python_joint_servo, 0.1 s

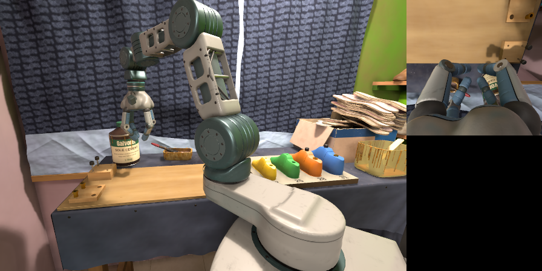R joints 12 -2 14 92 0 75 -6, 599 -102 150, 0 0 -100, 100 -7 0, 26, tips 0 -22 157, 23 0 157, 0 22 158, -22 0 158. Torso joints 447. Base. Camera 55 339 324, 51 -82 -25, -85 -53 1
arm.servo_j([0.216, -0.043, 0.244, 1.600, 0.002, 1.303, -0.108])
arm.gripper.move(0.026)
arm.move_thumb(0.000, -0.022, 0.157)
arm.move_index(0.023, 0.000, 0.157)
arm.move_middle(0.000, 0.022, 0.158)
arm.move_ring(-0.022, 0.000, 0.158)
torso.move(0.447)
base.move(0.000, 0.000, 0.000)

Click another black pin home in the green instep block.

arm.servo_j([0.138, -0.057, 0.341, 1.467, -0.007, 1.332, -0.008])
arm.move_thumb(0.000, -0.023, 0.157)
